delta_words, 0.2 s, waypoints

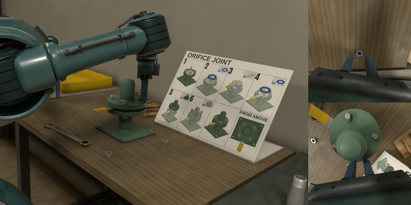R -12 284 1044, 1 100 -1, 1 1 100, 21. L -396 374 1308, 4 100 -7, -87 0 -48, 34. Base. Camera 412, 2 28 96, 100 -8 0

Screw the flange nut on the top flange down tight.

R near 3 tipaway 1 cw 29 close 5 L right 0 B500500500
